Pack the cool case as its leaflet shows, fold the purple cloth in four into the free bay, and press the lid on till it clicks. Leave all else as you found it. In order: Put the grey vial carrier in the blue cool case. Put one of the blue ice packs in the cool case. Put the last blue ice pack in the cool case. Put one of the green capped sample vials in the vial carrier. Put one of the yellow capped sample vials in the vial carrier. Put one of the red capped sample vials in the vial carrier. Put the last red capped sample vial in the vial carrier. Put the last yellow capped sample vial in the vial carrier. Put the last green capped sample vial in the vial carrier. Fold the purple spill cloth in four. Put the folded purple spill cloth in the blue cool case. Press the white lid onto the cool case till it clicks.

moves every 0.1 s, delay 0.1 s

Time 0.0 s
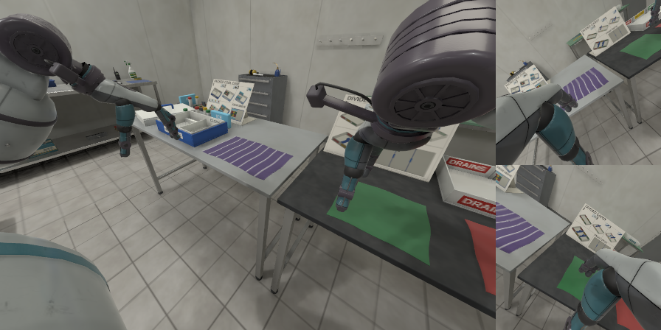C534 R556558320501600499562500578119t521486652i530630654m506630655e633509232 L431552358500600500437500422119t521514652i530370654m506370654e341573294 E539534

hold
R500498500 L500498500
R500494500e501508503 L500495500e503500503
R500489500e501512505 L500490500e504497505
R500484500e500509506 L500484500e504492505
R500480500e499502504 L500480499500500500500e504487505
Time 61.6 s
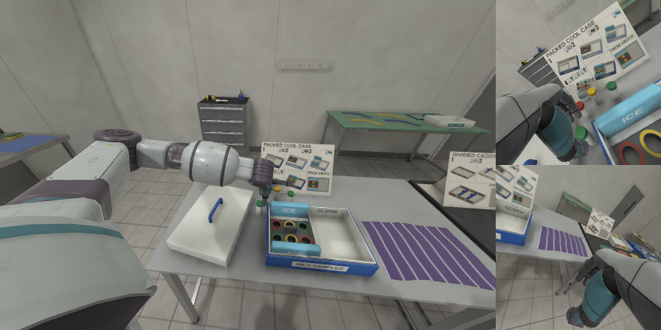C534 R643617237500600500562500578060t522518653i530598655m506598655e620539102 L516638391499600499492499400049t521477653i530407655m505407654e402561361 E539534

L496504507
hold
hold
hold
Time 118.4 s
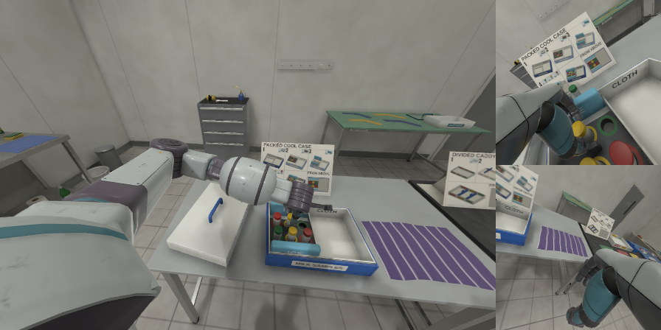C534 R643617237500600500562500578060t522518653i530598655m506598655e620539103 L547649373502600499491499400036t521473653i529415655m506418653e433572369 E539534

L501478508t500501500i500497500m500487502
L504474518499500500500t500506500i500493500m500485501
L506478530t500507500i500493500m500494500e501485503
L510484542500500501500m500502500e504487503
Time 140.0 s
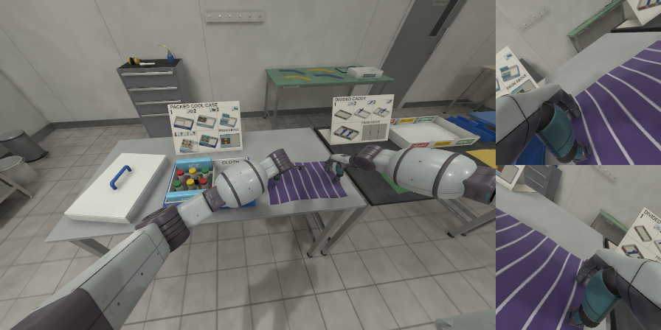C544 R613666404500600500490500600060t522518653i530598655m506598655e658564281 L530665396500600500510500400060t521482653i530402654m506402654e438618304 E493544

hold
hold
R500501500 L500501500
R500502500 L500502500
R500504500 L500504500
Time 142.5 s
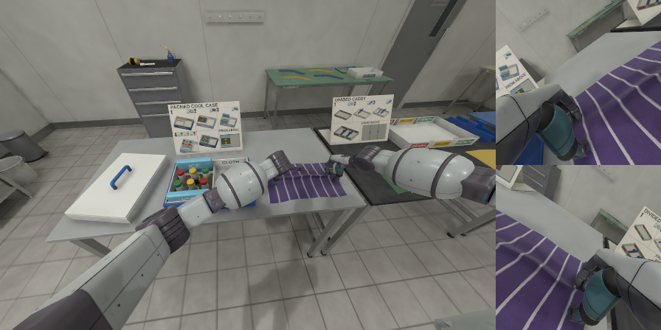C544 R613666404500600500491500600041t521524653i530585655m506586654e658565282 L531666397500600500510500400044t521476653i530412655m506412654e439619304 E493544

Rt500506500i500494500m500495500 Lt500495500i500505500m500505500
R501505500t500506500i500494500m500495500 Lt500495500i500505500m500505500
Rt500506500i500493500m500495500 Lt500494500i500505500m500505500
Rt500507500i500493500m500495500 Lt500494500i500506500m500505500
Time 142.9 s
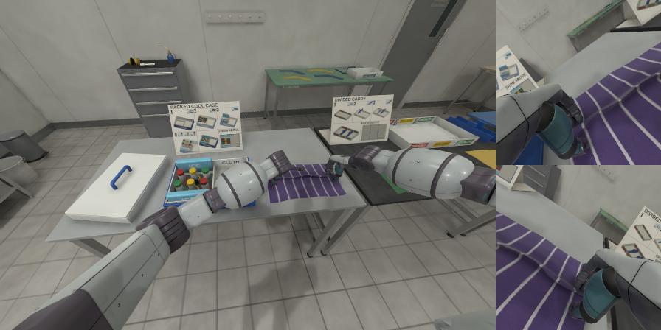C544 R613667404500600500491500600029t521529654i530577655m506580655e658565282 L531666397500600500509500400035t521473654i530418655m506418655e439619304 E493544

Rt500507500i500493500m500495500 Lt500493500i500506500m500505500
Rt500507499i500493499m500495500 Lt500493500i500506500m500505500
Rt500507499i500493499m500495500 L499505501t501492500i500506500m500505500
Rt500507500i500493500m500495500 Lt501492499i500506500m500505500
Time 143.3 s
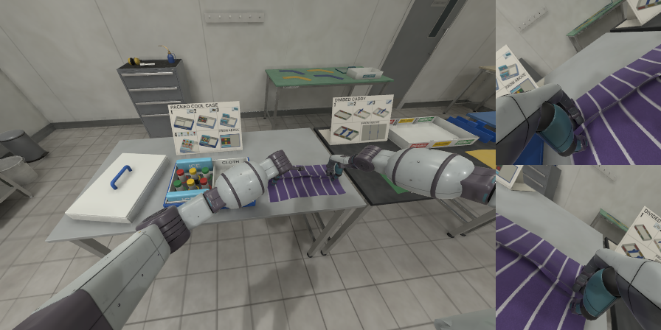C544 R613667404500600500491500600015t521536653i530569655m506573654e658565282 L531666397500600500509500400023t521468654i530425655m506424655e439619305 E493544

Rm500495500 Lt501491499i500506500m500505500
Rt500506500i500494499m500495500 L499504502t500492499i500506500m500505500
Rt500507500m500495500 Lt500494500i500507500m500505500
Rt500507499m500495500 Lt500495500i500507499m500505500
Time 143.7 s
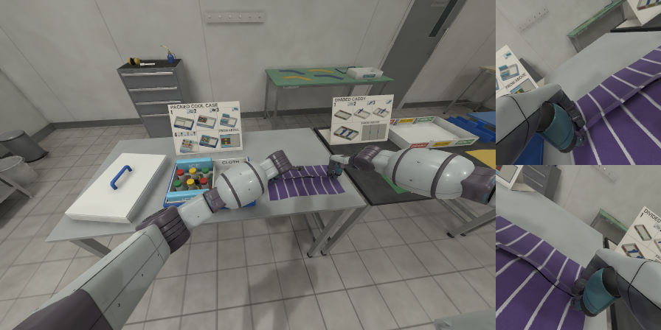C544 R613666404500600500491500600004t521541654i530563655m506568654e658565282 L531666397500600500510500400010t522460653i530431655m506430655e439619304 E493544

Rt500508499m500495500 L500505500t500495500i500508499m500506500
Rt501505499i500498499m500500499 Lt500494500m500506500
Rt502516496i500490497m500497498 Lt500498500i499504499m500502500
Rt503527490i499482493m500493496 Lt501485496i499511496m500504498
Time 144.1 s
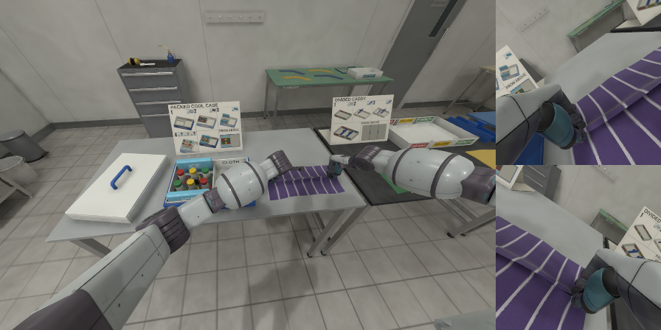C544 R613666404500600500491500600000t521544654i530562655m506563654e658565282 L531666397500600500510500400000t521457654i530436655m506437655e439619304 E493544

Rt504534485i498477489m501490495 Lt503473490i498518492m501508495
Ri496478490 L499504501t504465485i498524489m501511494
Rt504532486
Rm500492496
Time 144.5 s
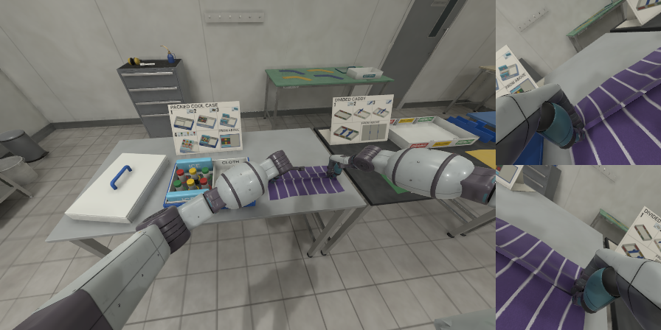C544 R613667404500600500491500600000t520548653i531561654m507561653e658565282 L531666397500600500509500400000t519454653i526437655m506439653e439619304 E493544

L499504501
L500504501
hold
hold
R500499500 L501499501
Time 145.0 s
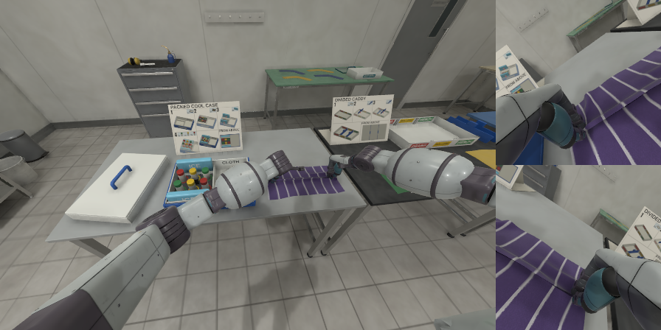C544 R613667404500600500491500600000t520547653i530560654m506561653e658565282 L531666397500600500509500400000t521454653i531439655m505440653e439619304 E493544

R499494499 L503494501
R498486500 L503485501
R499479500 L502478501
R498471502 L500472502
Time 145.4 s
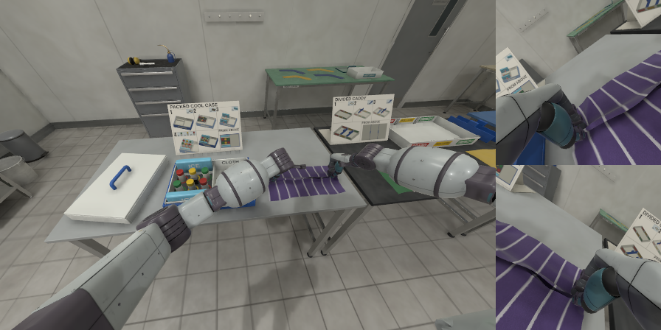C544 R612663403500600500491500600000t520547653i530560654m506561653e659564281 L531662396500600500510500400000t521454653i531439655m505440653e439618304 E493544

R499467505 L499469505e499485510
R499466513 L498466513
R499466520 L498465520
R498468526 L498467525
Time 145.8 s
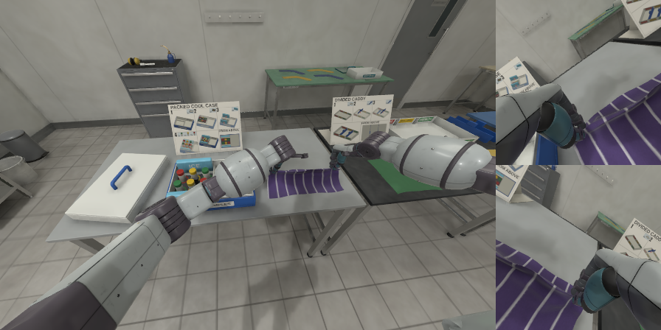C544 R612650408500600501491499600000t520547653i530560654m506561653e660561281 L531649401500600501509501400000t521454653i531439655m505441653e439613309 E493544

R498467529 L497467528
R498467529e490494520 L498466529
R498468528e489494521 L497468528
R498473524500499499500e490495518 L497473524
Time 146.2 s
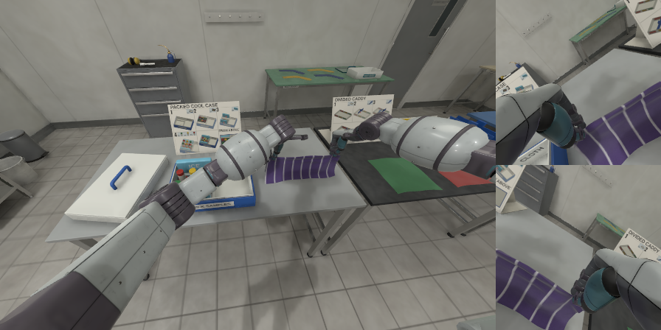C544 R611636418500600500491500600000t520547653i530560654m506561653e656559287 L530636411500600500510500400000t521454653i531439655m505441653e442604315 E493544

R498480518 L498480518
R500490510 L499491510
hold
R501500500 L500500500
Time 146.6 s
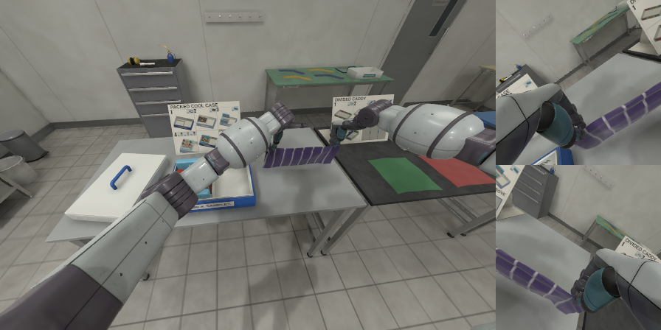C544 R610629425500600500490500600000t520547653i530560654m506561653e653557292 L529628418500600500510500400000t521454653i531439655m505441653e445598319 E493544

hold
hold
hold
hold
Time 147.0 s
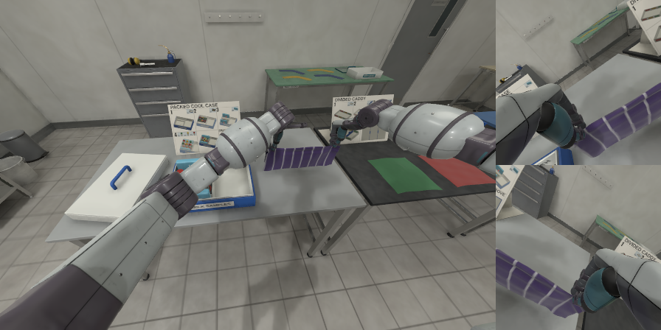C544 R610629425501600500490500600000t520547653i530560654m506561653e653557293 L529628418500600500510500400000t521454653i531439655m505441653e445598319 E493544

R500502500 L499501500
hold
hold
hold
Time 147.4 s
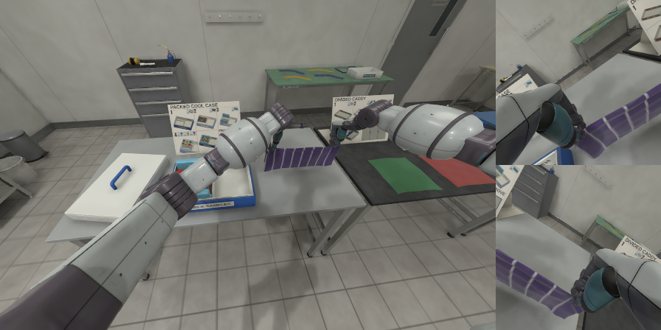C544 R610629425501600500490500600000t520547653i530560654m506561653e653558293 L529629418500600500510500400000t521454653i531439655m505441653e445598319 E493544

hold
hold
hold
hold
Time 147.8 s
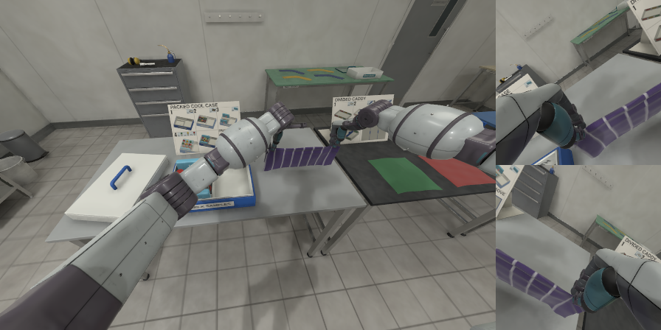C544 R610629425501600500490500600000t520547653i530560654m506561653e653558293 L529629418500600500510500400000t521454653i531439655m505441653e445598319 E493544

hold
hold
hold
hold
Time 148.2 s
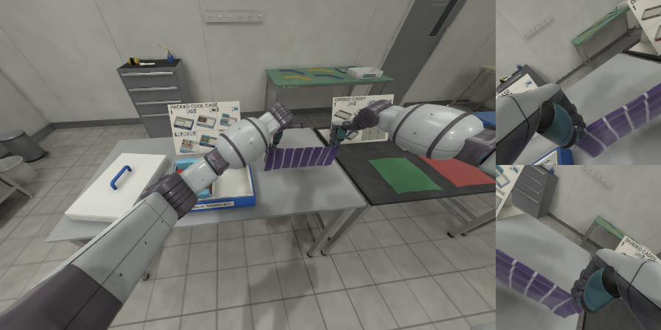C544 R610629425501600500490500600000t520547653i530560654m506561653e653558293 L529629418500600500510500400000t521454653i531439655m505441653e445598319 E493544

hold
R500508492503501501500 L501508491503500500500e492507496
R500516483506501501500 L502516482506500500500
R502522476508500501500 L502523476507501501500
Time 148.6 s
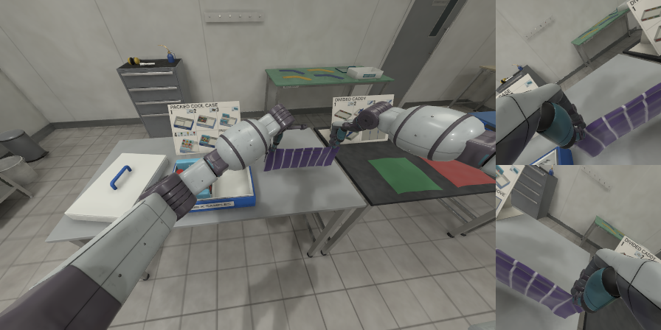C544 R610630424500600501491499600000t520547653i530560654m506561653e654558291 L529629417500600501510501400000t521454653i531439655m505441653e444598318 E493544

R501520475508500501500 L503520476508501501500
R502523474509500501500 L502523474509500501500
R502527472510500501500 L502527472509500500500
R503529470510500501500 L502529471510500501500e485525480
